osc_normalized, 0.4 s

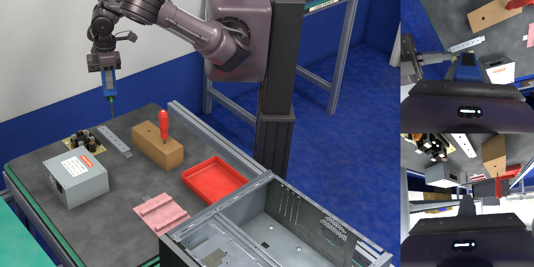R 462 23 194, -22 84 -50, -97 -26 0, 0. L 447 80 251, 0 0 -100, -26 97 0, 42. Base. Camera 161 1563 1183, -1 -79 -61, -100 -1 2

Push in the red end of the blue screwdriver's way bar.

[0.010, -0.036, -0.002, 0.000, 0.000, 0.000, 1.00, -0.014, 0.004, 0.004, 0.000, 0.001, 0.056, 0.42, 0.000, 0.000, 0.000]
